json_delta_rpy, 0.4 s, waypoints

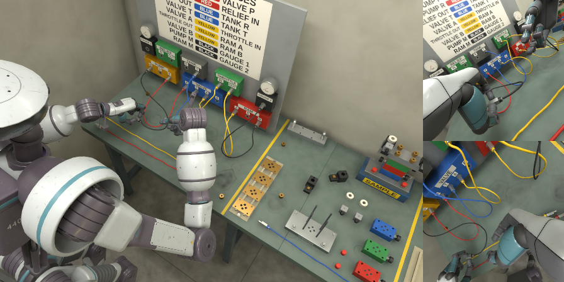R 580 -10 968, -14 90 -41, 39 -33 -86, 15, tips 21 33 153, 23 83 155, 9 54 93. L 582 172 888, 35 -15 -93, -89 25 -37, 2, tips 25 -42 133, 27 -72 135, 9 -56 79. Base. Camera -68 -651 2067, 50 32 -80, 56 -83 2

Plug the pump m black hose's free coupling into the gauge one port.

{"right": {"position": {"x": -3.4, "y": 50.6, "z": -20.4}, "grip": 0.12, "thumb": {"thumb_x": 0.2, "thumb_y": 0.0, "thumb_z": 0.0}, "index": {"index_x": -0.1, "index_y": 0.3, "index_z": 0.0}, "middle": {"middle_x": -0.1, "middle_y": 0.0, "middle_z": -0.6}}, "left": {"position": {"x": -5.1, "y": -59.3, "z": 26.9}, "rotation": {"roll": -1.1, "pitch": -8.4, "yaw": -10.9}, "grip": 0.00, "thumb": {"thumb_x": 1.2, "thumb_y": -8.3, "thumb_z": -3.6}, "index": {"index_x": 1.5, "index_y": 9.0, "index_z": -5.3}, "middle": {"middle_x": 0.0, "middle_y": 0.8, "middle_z": 0.6}}}
